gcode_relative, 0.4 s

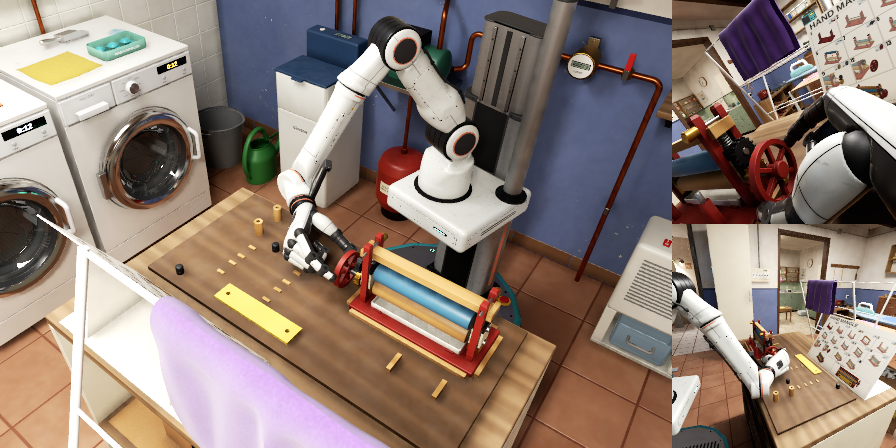R 592 149 71, -12 94 -31, 94 21 26, 55, tips 19 14 176, 21 116 178, 9 64 89, -14 60 80, -31 59 72. Base. Camera 1182 786 909, -51 -57 -64, -76 65 2

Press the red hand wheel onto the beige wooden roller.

G91 G1 X-0.5 Y3.1 Z0.5 A0.0 B0.0 C0.0 S39.9
M100 (thumb) 1.2 0.2 0.9
M100 (index) 0.0 -1.1 0.0
